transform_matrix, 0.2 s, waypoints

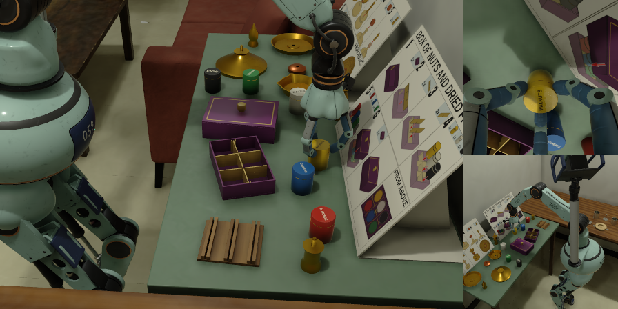R 585 -33 834, 1 -1 -100, 39 -92 1, 37, tips 0 -27 145, 23 13 145, -23 13 145. Base. Camera 460 -941 1476, -6 80 -60, 100 7 0
matrix: 0.920 0.391 0.006 0.585 0.391 -0.920 -0.007 -0.033 0.002 0.009 -1.000 0.834; gripper: 0.037; thumb: 0.000 -0.027 0.145; index: 0.023 0.013 0.145; middle: -0.023 0.013 0.145
base: 0.000 0.000 0.000

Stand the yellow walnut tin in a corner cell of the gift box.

matrix: 0.920 0.391 0.006 0.580 0.391 -0.920 -0.007 -0.033 0.003 0.009 -1.000 0.878; gripper: 0.023; thumb: 0.000 -0.007 0.136; index: -0.002 -0.001 0.130; middle: 0.003 -0.002 0.130
base: -0.001 0.000 0.000
